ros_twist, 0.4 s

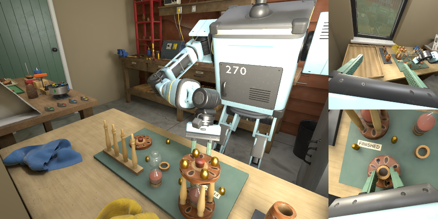R 506 -12 828, 32 14 -94, 41 -91 0, 36. L 297 481 1145, 87 -37 -32, -38 -92 3, 110. Base. Camera 962 191 1230, -72 -57 -40, -62 79 -1

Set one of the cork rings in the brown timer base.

right_twist: {linear: {x: -0.001, y: 0.000, z: -0.008}, angular: {x: 0.00, y: 0.00, z: -0.01}}
right_gripper: {position: 0.034}
left_twist: {linear: {x: 0.000, y: 0.000, z: 0.000}, angular: {x: 0.00, y: 0.00, z: 0.00}}
left_gripper: {position: 0.110}
cmd_vel: {linear: {x: 0.000, y: 0.000}, angular: {z: 0.000}}
